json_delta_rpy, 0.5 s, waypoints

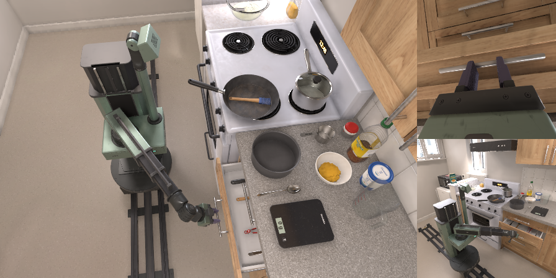R 576 441 49, -1 71 -70, -100 -1 0, 38. Camera 956 349 1423, -51 7 -85, 14 99 0

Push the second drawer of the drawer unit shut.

{"arm": {"position": {"x": -0.7, "y": 85.6, "z": 0.0}, "rotation": {"roll": 0.1, "pitch": 0.0, "yaw": 0.0}, "grip": 0.40}}
